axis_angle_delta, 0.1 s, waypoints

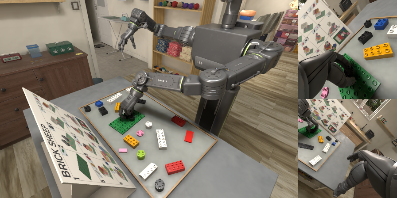R 367 -436 240, 0 0 -100, 100 0 0, 81, tips 13 -11 103, 20 89 104, 5 90 105, -8 34 57, -17 33 50. L 589 -125 30, 0 0 -100, -100 3 0, 28, tips 13 -18 104, 20 -59 105, 5 -58 104, -8 -36 47, -18 -35 43. Base. Camera 864 376 535, -52 -62 -59, -77 63 1

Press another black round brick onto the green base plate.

right position: -0.1 0.0 0.1; rotation: -0.51 -0.86 -0.03 0.1; thumb: 0.0 0.0 0.0; index: 0.0 0.0 0.0; middle: -0.1 0.0 0.0; ring: 0.0 0.0 -0.1; little: 0.0 0.0 0.1
left position: -0.1 0.0 0.3; rotation: 0.36 0.92 -0.18 0.2; gripper: 3.5; thumb: 0.0 0.4 0.0; index: 0.0 -0.5 0.0; middle: 0.0 -0.5 0.0; ring: 0.0 0.0 0.1; little: 0.1 0.1 0.1
base: 0.0 0.0 -0.1
